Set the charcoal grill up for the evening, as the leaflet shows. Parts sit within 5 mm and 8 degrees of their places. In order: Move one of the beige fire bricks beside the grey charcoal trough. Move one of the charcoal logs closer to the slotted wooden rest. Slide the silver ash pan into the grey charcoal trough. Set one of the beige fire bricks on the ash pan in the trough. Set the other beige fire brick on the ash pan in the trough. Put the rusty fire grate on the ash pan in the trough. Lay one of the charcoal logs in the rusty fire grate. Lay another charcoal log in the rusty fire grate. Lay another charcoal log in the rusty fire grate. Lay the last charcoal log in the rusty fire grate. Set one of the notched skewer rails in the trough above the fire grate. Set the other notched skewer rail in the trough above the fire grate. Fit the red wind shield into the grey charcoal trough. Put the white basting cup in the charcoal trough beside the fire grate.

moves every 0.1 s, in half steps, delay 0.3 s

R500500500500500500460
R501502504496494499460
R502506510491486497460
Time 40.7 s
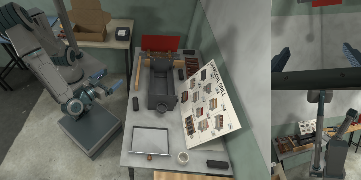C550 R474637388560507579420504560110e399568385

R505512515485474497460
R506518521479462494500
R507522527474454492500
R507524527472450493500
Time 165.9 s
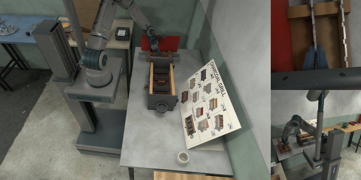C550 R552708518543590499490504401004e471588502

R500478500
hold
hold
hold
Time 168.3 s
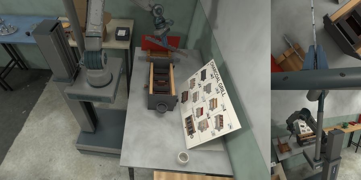C550 R554663478533591475433503426004e455570488

R505490377498560500500
R505490379498560500500
R505492379498558500500
R503504390498554500500
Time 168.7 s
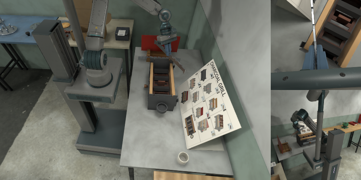C550 R555661453518591463408502460004e463573490

R503518404500548500500
R501530439500530500500
R501532471500514500500
R499522496
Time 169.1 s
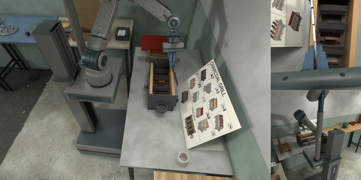C550 R556661430502591459400502499004e477578489

hold
hold
hold
R498500498498500500500
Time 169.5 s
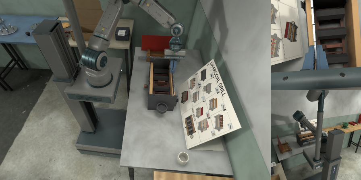C550 R556667424497591459400501510004e486582489

R495502497
R497508496
R498516498
R500522498
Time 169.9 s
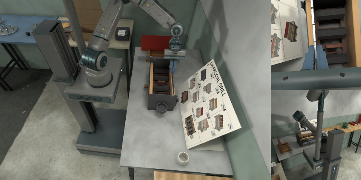C550 R556667424497591458400501510004e486582489

R500522500
R500520500
R500520500
R500518500
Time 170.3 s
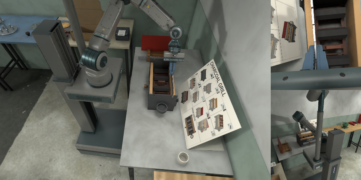C550 R555671423497591458400501510004e487583489

R500516500
hold
R498502500
hold
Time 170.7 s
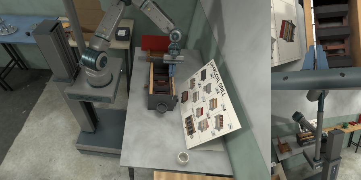C550 R556675423497591458400501510004e489585490

hold
R500500500500498502514
hold
hold
hold
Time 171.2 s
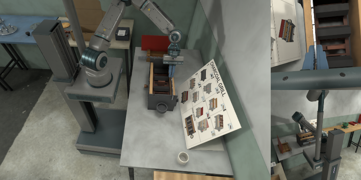C550 R555676423497591458400501510004e489585490

R498488498
R498468498
R497442509500496500500
R496420525500486500500e449466499
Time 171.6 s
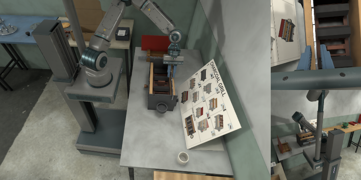C550 R555676423497591458400501509018e489585490

R489428551502472502500e431460498
R483464576503458504500
R480498593503448504506
R479512601503444504500
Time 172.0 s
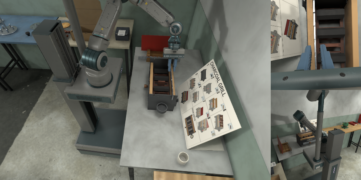C550 R555663426500591458400501502018e483581489

R477514601505444503500
R477516599505444505500
R477516599505444505500
R477514601505444505500
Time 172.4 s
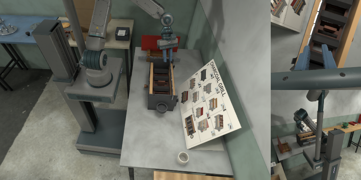C550 R551662445512592462406499467024e467574489

R476514604505444503500
R477514601505444503500
R475516602505444503500
R475516602505444505500
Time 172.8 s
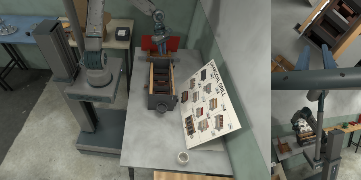C550 R546665466522593472426497433024e457568485

R473520602505444505500
R476526604505444505500
R477546589505450503500
R483568568505464503500e525520526
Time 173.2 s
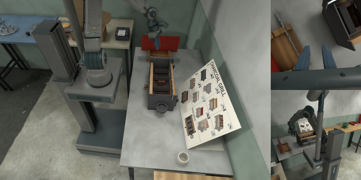C550 R541669487529595485458498409024e453565480

R489576541504478501500
R497560519
R498536502
R500514498500500500500
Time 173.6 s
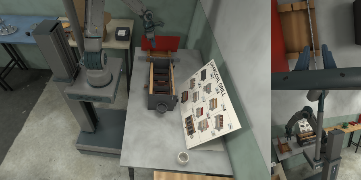C550 R537679504529596496488500401024e455566482

hold
hold
hold
R522512496500500498500
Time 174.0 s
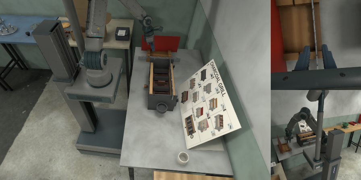C550 R537686505530595498491501400024e459569486

R544524496501500494500
R560542496500500490500
R560554498500500490500
R544564496499500492500
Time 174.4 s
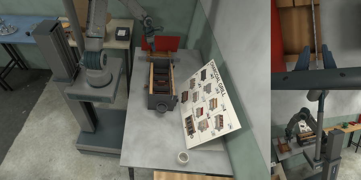C550 R540687505531595497491500400024e460570486

R528564499
R510556498502500498500
R502544500
R500532500
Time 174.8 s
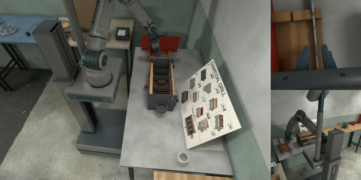C550 R550698504536593497490500400024e470578492

R500522500
R500510500
hold
hold
